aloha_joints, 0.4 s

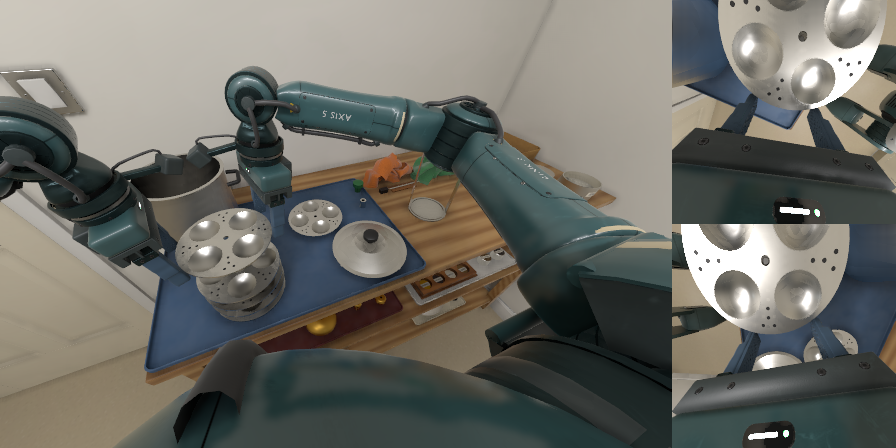R joints 91 22 -79 94 -84 95 -32, 445 -25 179, -4 13 -99, 97 26 0, 71. L joints 87 44 -74 116 -85 96 -3, 402 133 178, 3 -13 -99, -97 -26 0, 70. Torso joints 404. Base. Camera 105 -30 474, 66 -26 -70, -37 -93 0
[1.519, 0.769, -1.286, 2.023, -1.488, 1.677, -0.047, 0.64, 1.587, 0.382, -1.382, 1.644, -1.469, 1.652, -0.558, 0.64, 0.404, 0.000, 0.000, 0.000]

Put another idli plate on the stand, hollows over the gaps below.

[1.512, 0.764, -1.285, 2.023, -1.491, 1.657, -0.038, 0.63, 1.579, 0.376, -1.379, 1.655, -1.470, 1.629, -0.546, 0.64, 0.405, 0.000, 0.000, 0.000]
